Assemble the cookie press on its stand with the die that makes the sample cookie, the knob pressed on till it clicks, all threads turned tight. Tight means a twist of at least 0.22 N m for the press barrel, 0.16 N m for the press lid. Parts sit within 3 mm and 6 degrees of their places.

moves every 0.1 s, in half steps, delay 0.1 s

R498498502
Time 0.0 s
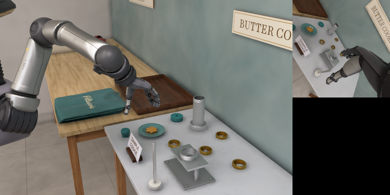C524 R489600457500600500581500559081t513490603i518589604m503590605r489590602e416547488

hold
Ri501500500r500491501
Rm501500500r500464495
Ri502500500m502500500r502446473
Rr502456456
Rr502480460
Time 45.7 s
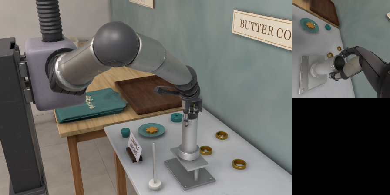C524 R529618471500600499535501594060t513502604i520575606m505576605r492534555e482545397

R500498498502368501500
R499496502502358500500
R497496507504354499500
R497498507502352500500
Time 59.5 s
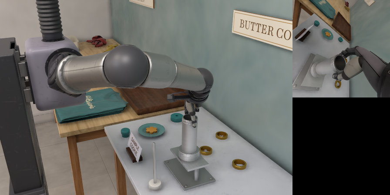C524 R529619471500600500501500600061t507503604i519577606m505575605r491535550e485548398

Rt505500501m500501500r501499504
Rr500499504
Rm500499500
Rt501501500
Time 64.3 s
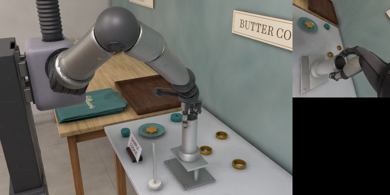C524 R529619471500600500548500588063t512502604i520577605m506577606r491535551e481531405

Rt500501500
Rr500500502
hold
hold
R499482502500486500500e493518479
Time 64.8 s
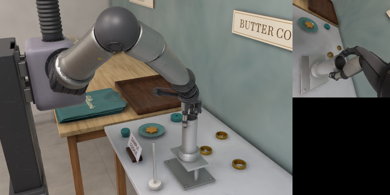C524 R529619471500600500548500588061t513503604i520576605m506576606r491534555e481531405

R499464502500468500500t500502500i500497500m499498500
R491448498500432500500t500508500m499497499
R479446490500400500500t500504500
R464456478500376500500t500507500i500497500m500496499e517608457
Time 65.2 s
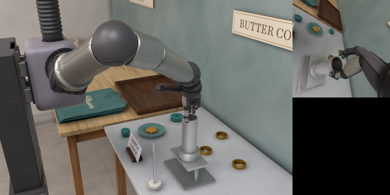C524 R528613471500600499518501598053t513508604i520573605m505573605r491534555e480542397

R454472468500366500500t501517498i499490499m500491499r500500498
R444488464500362500500t500502500i500495500m500496501r501500500
R440498463500362502500t500510499i500494500m500494500r500500499
R439506465500362502500t499496501i501499501m500498501r500500501
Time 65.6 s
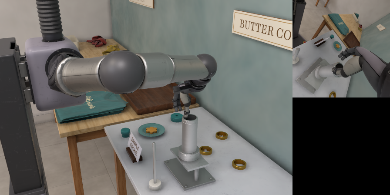C524 R520610465501600499444501583038t513516604i520567605m505567605r492534555e484550396

R439510465500362502500t500500501i500496500m500496500
R440516465499362502500t500501500i500498500m500498500
R440520465499362502500t501511498i500494499m500495499r500500499
R442524464498362500500t500504500i500498500m500498500r500500501
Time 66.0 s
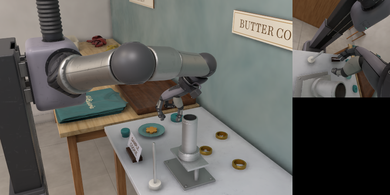C524 R510612458501600500402501518031t513519604i520563605m505563605r491534555e489547403

R445526466498364500500t501512498i499493499m500494499r500500499
R450530469500368500500t499498501i500497501m500498501r500500501
R454534472499376502500t500504499i500497499m500497499r500500499
R467532481500398502500t501512496i500493498m500493498r500500498
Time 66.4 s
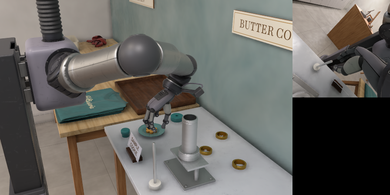C524 R501617453501600500417500444021t513524604i520558605m505559605r491534555e492545407

R479526490500426500500t500497500i500499500m500498500r500500501
R489516496500458500500r500500501
R496508499
Rt499496501
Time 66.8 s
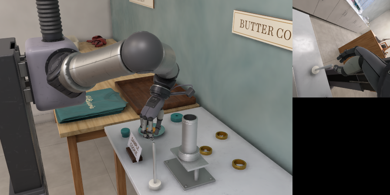C524 R499621451500600500440500420021t513523604i520556605m505557605r491534555e494544409

hold
hold
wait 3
R499512502
R497524503e509514502
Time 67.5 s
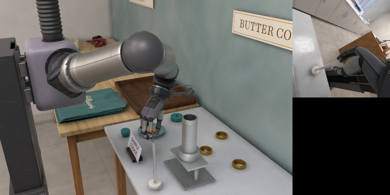C524 R499621451500600500440500420022t512522604i520556605m505557605r491534555e494544409

R496538501
R496544501
R498542500
R499536502
